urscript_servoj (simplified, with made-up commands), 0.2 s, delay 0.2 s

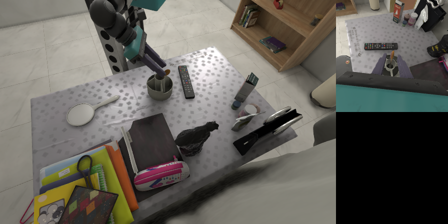R joints 79 89 73 40 -94 84, 330 -526 151, 61 21 -76, 31 -95 -1, 40. Torso joints 607. Camera 505 -976 608, -15 50 -85, 94 34 3
servoj([1.3729, 1.5500, 0.073, 0.6964, -1.6376, 1.4731])
rq_move(176)
set_torso([0.607])

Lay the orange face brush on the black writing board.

servoj([1.3471, 1.5207, 0.071, 0.6965, -1.5925, 1.4973])
